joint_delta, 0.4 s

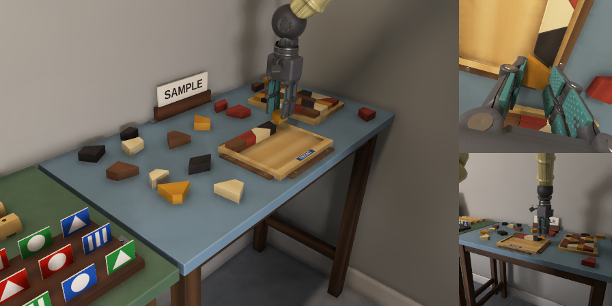R joints 155 26 -14 111 -27 -40 -71, 628 -496 68, 0 0 -100, 92 -39 0, 35. Torso joints 476. Camera 440 600 530, 25 -84 -48, -95 -31 4

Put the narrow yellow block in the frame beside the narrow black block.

R491501500501498510502493
